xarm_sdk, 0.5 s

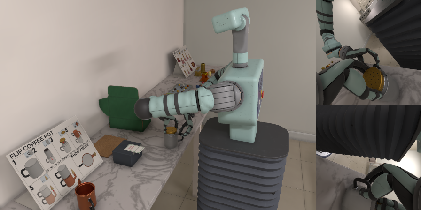R 317 -86 60, 46 52 -72, -75 67 0, 21, tips 13 23 104, 18 57 106, 3 56 105. L 367 -37 102, 0 0 -100, 54 84 0, 60, tips 13 -5 105, 17 -77 106, 3 -77 105. Base. Camera -120 1182 832, 38 -83 -40, -91 -40 -3
right.set_servo_cartesian([316.5, -85.8, 60.1, 179.9, 43.6, -131.7])
right.set_gripper_position(223)
right.move_thumb(12.7, 22.8, 104.2)
right.move_index(17.5, 56.8, 105.6)
right.move_middle(3.4, 56.3, 105.5)
left.set_servo_cartesian([366.6, -37.2, 102.4, -179.9, -0.2, 147.4])
left.set_gripper_position(631)
left.move_thumb(13.4, -4.7, 104.8)
left.move_index(17.3, -77.2, 105.5)
left.move_middle(2.8, -77.1, 105.0)
base.move(0.0, 0.0, 0.0)

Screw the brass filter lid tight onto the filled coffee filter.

right.set_servo_cartesian([316.9, -86.2, 60.0, 179.9, 43.6, -131.7])
right.set_gripper_position(217)
right.move_thumb(13.1, 22.7, 104.4)
right.move_index(17.5, 54.9, 104.7)
right.move_middle(3.4, 56.4, 104.9)
left.set_servo_cartesian([367.9, -38.6, 99.5, -179.7, -0.1, 88.2])
left.set_gripper_position(478)
left.move_thumb(16.7, -48.7, 93.1)
left.move_index(16.7, -47.5, 102.1)
left.move_middle(3.4, -60.7, 103.0)
base.move(-0.1, 0.1, 0.0)
